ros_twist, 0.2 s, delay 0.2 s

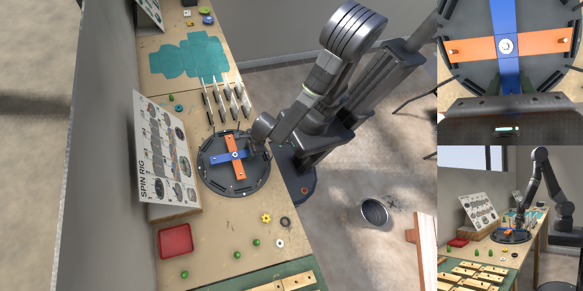R 415 50 64, 14 -1 -99, -9 -100 0, 39. Base. Camera 692 405 917, -17 -45 -88, -95 31 2

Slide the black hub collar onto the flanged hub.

twist: {linear: {x: 0.000, y: 0.000, z: 0.000}, angular: {x: 0.00, y: 0.00, z: 0.00}}
gripper: {position: 0.056}
cmd_vel: {linear: {x: 0.000, y: 0.000}, angular: {z: 0.00}}
